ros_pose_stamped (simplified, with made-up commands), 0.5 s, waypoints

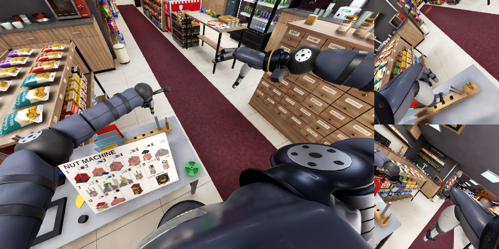R 459 -373 475, 52 24 -82, 75 34 57, 96, tips 15 -15 122, 21 108 123, 4 108 124, -13 109 121, -28 107 101. L 652 -78 232, -1 0 -100, -100 3 1, 19, tips 15 -24 124, 15 -70 125, 6 -44 74, -10 -40 66, -21 -39 60. Base. Head -27 52. Camera 117 -35 736, 55 -27 -79, -45 -89 0
right_pose: {position: {x: 0.4590, y: -0.3727, z: 0.4753}, orientation: {x: 0.516, y: 0.803, z: 0.253, w: 0.159}}
right_gripper: {position: 0.0960}
right_thumb: {thumb_x: 0.0147, thumb_y: -0.0149, thumb_z: 0.1219}
right_index: {index_x: 0.0212, index_y: 0.1079, index_z: 0.1231}
right_middle: {middle_x: 0.0040, middle_y: 0.1083, middle_z: 0.1245}
right_ring: {ring_x: -0.0125, ring_y: 0.1090, ring_z: 0.1206}
right_little: {little_x: -0.0285, little_y: 0.1067, little_z: 0.1005}
left_pose: {position: {x: 0.6521, y: -0.0782, z: 0.2324}, orientation: {x: 0.697, y: -0.717, z: -0.005, w: 0.003}}
left_gripper: {position: 0.0185}
left_thumb: {thumb_x: 0.0149, thumb_y: -0.0235, thumb_z: 0.1238}
left_index: {index_x: 0.0151, index_y: -0.0704, index_z: 0.1253}
left_middle: {middle_x: 0.0064, middle_y: -0.0437, middle_z: 0.0742}
left_ring: {ring_x: -0.0099, ring_y: -0.0401, ring_z: 0.0664}
left_little: {little_x: -0.0214, little_y: -0.0387, little_z: 0.0598}
base: {forward: 0.0000, left: 0.0000, turn_left: 0.000}
head: {pan: -0.465, tilt: 0.909}

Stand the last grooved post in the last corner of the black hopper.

right_pose: {position: {x: 0.4590, y: -0.3712, z: 0.4760}, orientation: {x: 0.514, y: 0.805, z: 0.252, w: 0.159}}
right_thumb: {thumb_x: 0.0148, thumb_y: -0.0150, thumb_z: 0.1220}
right_index: {index_x: 0.0212, index_y: 0.1088, index_z: 0.1226}
right_middle: {middle_x: 0.0041, middle_y: 0.1082, middle_z: 0.1239}
right_ring: {ring_x: -0.0125, ring_y: 0.1086, ring_z: 0.1208}
left_pose: {position: {x: 0.6537, y: -0.0884, z: 0.1906}, orientation: {x: 0.687, y: -0.726, z: -0.014, w: -0.008}}
left_gripper: {position: 0.0178}
left_thumb: {thumb_x: 0.0151, thumb_y: -0.0234, thumb_z: 0.1239}
left_index: {index_x: 0.0146, index_y: -0.0706, index_z: 0.1252}
left_middle: {middle_x: 0.0064, middle_y: -0.0439, middle_z: 0.0745}
left_ring: {ring_x: -0.0099, ring_y: -0.0406, ring_z: 0.0664}
left_little: {little_x: -0.0212, little_y: -0.0386, little_z: 0.0598}
base: {forward: 0.0000, left: 0.0000, turn_left: -0.001}
